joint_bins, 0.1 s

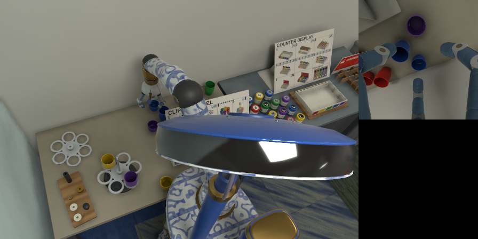R joints -17 38 -13 83 9 61 -32, 582 77 203, -1 0 -100, 83 56 -1, 69, tips 0 -43 147, 37 22 147, -37 21 147. Torso joints 582. Base. Camera -230 369 1298, 51 -28 -82, -39 -92 7

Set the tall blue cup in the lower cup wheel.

136 136 129 125 130 122 122 125 128 128 128 128 128 128 128 128 128 128 128 128 128
